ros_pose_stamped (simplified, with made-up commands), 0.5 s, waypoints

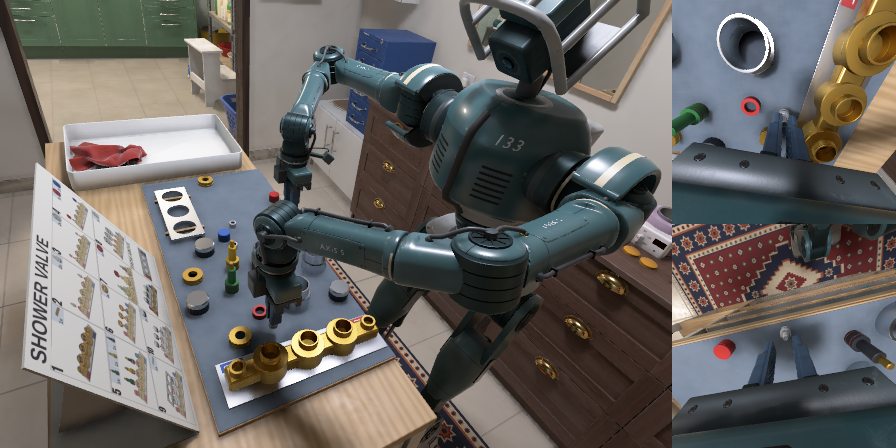R 310 -327 65, 0 1 -100, 6 100 1, 24. L 505 -22 66, 0 0 -100, 6 100 0, 8. Base. Camera 738 408 649, -50 -63 -59, -83 54 13
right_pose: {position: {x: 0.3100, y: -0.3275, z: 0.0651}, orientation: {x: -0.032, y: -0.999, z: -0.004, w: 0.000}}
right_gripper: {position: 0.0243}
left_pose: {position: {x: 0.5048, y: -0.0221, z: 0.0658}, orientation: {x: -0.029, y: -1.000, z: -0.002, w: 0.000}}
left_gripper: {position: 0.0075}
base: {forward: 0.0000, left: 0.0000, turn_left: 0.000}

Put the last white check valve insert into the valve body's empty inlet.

left_pose: {position: {x: 0.5445, y: 0.0038, z: 0.1075}, orientation: {x: -0.029, y: -1.000, z: -0.002, w: 0.001}}
left_gripper: {position: 0.0000}
